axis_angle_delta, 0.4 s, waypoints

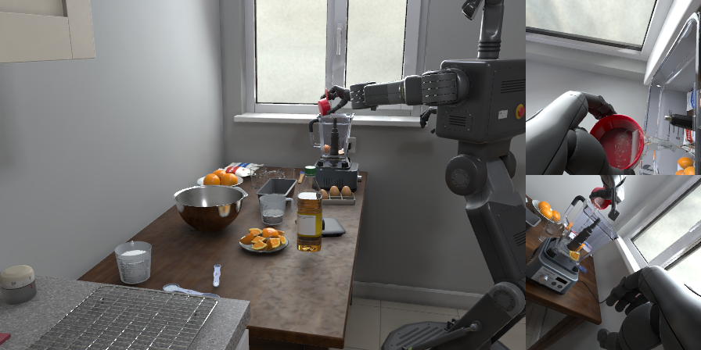R 387 -290 297, 46 4 -89, 81 38 44, 31, tips 15 23 124, 21 70 126, 4 70 125, -13 71 121, -27 72 109. L 707 14 383, 55 60 -58, -83 30 -47, 67, tips 15 -6 124, 24 -88 125, 6 -87 125, -10 -43 56, -22 -42 51. Base. Camera -845 1487 653, 78 -57 -26, -59 -81 -1

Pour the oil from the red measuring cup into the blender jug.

right position: 0.0 0.0 0.0; rotation: 0.78 0.62 0.06 0.3; gripper: 3.0; thumb: 0.0 0.0 0.0; ring: 0.0 -0.1 0.0; little: 0.0 0.0 0.0
left position: -0.4 -0.9 -0.3; rotation: 0.89 -0.44 -0.15 16.6; gripper: 5.2; thumb: 0.1 -2.0 -0.1; index: 0.0 1.0 0.0; middle: 0.0 1.0 -0.1; ring: 0.0 0.0 0.0; little: 0.0 0.0 0.0
base: 0.0 0.0 0.0
